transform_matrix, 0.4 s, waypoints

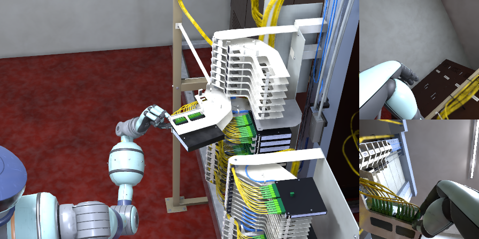R 429 -500 1057, -72 -68 10, 6 8 100, 0, tips 16 39 123, 16 57 126, 7 44 65, -10 42 56. L 513 113 1167, 21 -98 5, -96 -22 -20, 96, tips 15 12 123, 21 -106 124, 4 -106 125, -13 -107 122. Camera -992 -296 2306, 75 -12 -65, -15 -99 1
right matrix: 0.687 0.061 -0.725 0.429 -0.727 0.075 -0.683 -0.500 0.013 0.995 0.096 1.057; gripper: 0.000; thumb: 0.016 0.039 0.123; index: 0.016 0.057 0.126; middle: 0.007 0.044 0.065; ring: -0.010 0.042 0.056
left matrix: -0.204 -0.956 0.212 0.513 0.003 -0.217 -0.976 0.113 0.979 -0.198 0.047 1.167; gripper: 0.096; thumb: 0.015 0.012 0.123; index: 0.021 -0.106 0.124; middle: 0.004 -0.106 0.125; ring: -0.013 -0.107 0.122

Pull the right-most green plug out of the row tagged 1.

right matrix: 0.622 0.065 -0.781 0.444 -0.783 0.066 -0.618 -0.489 0.012 0.996 0.092 1.057; thumb: 0.019 0.063 0.112; index: 0.022 0.028 0.112; middle: 0.007 0.045 0.063; ring: -0.010 0.043 0.056
left matrix: -0.204 -0.956 0.212 0.513 0.003 -0.217 -0.976 0.113 0.979 -0.199 0.047 1.167
